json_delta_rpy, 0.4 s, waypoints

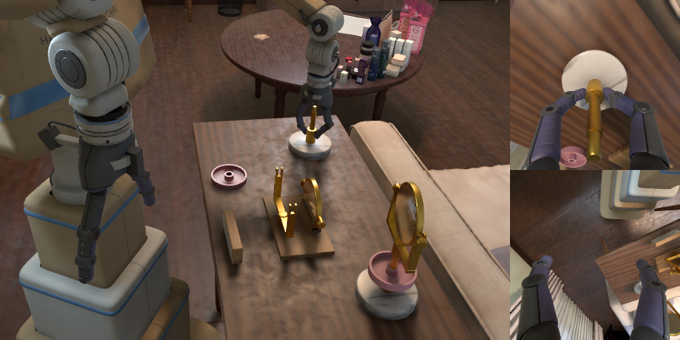R 305 -299 337, 0 0 -100, 0 100 0, 126, tips 0 -74 146, 0 74 147. L 382 492 52, 0 0 -100, 96 -28 0, 20, tips 0 18 144, 0 -18 145. Base. Camera 610 -703 791, -25 77 -59, 94 34 5

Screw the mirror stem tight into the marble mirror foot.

{"right": {"position": {"x": 0.3, "y": 0.5, "z": 0.1}, "rotation": {"roll": -0.1, "pitch": 0.1, "yaw": 0.0}, "index": {"index_x": 0.0, "index_y": -0.1, "index_z": 0.0}}, "left": {"position": {"x": -0.2, "y": 0.4, "z": -3.0}, "rotation": {"roll": 0.1, "pitch": -0.2, "yaw": -17.4}, "grip": 0.04, "thumb": {"thumb_x": 0.0, "thumb_y": -40.4, "thumb_z": -27.6}, "index": {"index_x": 0.0, "index_y": 53.4, "index_z": -44.9}}, "base": {"forward": 0.1, "left": 0.0, "turn_left": 0.0}}
